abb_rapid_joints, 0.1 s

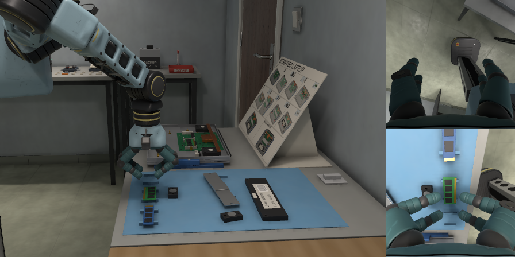R joints 30 113 -62 135 -96 55 51, 271 -402 47, 0 0 -100, -93 37 0, 27, tips 19 -21 109, 19 21 109, -19 21 109, -19 -21 109. L joints 120 75 -76 144 -49 107 -14, 239 222 307, 0 0 -100, 0 -100 0, 112, tips 19 66 131, 19 -66 131, -19 -66 131, -19 66 131. Torso joints 678. Base. Camera -30 -1238 427, 43 86 -28, 90 -44 0
T_ROB_R: MoveAbsJ [29.8,113.1,-61.7,134.6,-96.1,55.2,51.2], vmax, fine, tool0;
T_ROB_R: g_MoveTo 26.6;
T_ROB_R: Set_thumb [18.6,-21.5,109.3];
T_ROB_R: Set_index [18.6,21.3,108.8];
T_ROB_R: Set_middle [-18.6,21.2,108.9];
T_ROB_R: Set_ring [-18.6,-21.3,108.9];
T_ROB_L: MoveAbsJ [120.1,75.2,-75.6,144.0,-48.7,107.4,-13.6], vmax, fine, tool0;
T_ROB_L: g_MoveTo 111.7;
T_ROB_L: Set_thumb [18.5,66.1,131.0];
T_ROB_L: Set_index [18.6,-66.1,131.1];
T_ROB_L: Set_middle [-18.6,-66.1,131.1];
T_ROB_L: Set_ring [-18.6,66.1,131.0];
Set_torso [677.6];
Set_base [0.0,0.0,0.0];

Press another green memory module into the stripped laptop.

T_ROB_R: MoveAbsJ [29.8,113.0,-61.6,134.6,-96.2,55.2,51.3], vmax, fine, tool0;
T_ROB_R: g_MoveTo 26.7;
T_ROB_R: Set_thumb [18.6,-21.6,109.4];
T_ROB_R: Set_index [18.6,21.8,108.6];
T_ROB_R: Set_middle [-18.6,21.7,108.8];
T_ROB_R: Set_ring [-18.6,-20.7,108.8];
